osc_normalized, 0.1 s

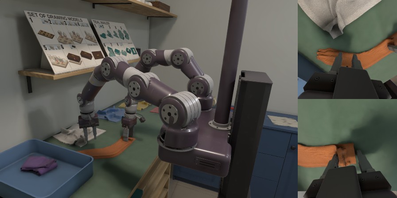R 442 -200 876, 1 9 -100, 1 -100 -9, 59. L 560 -6 938, 1 -14 -99, -77 -63 8, 32. Base. Camera -78 799 1463, 36 -89 -29, -92 -39 5

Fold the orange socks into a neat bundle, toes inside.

[-0.002, 0.008, -0.001, -0.005, 0.000, 0.000, -0.18, 0.000, 0.000, 0.000, 0.000, 0.000, 0.000, 0.32, 0.000, 0.000, 0.000]
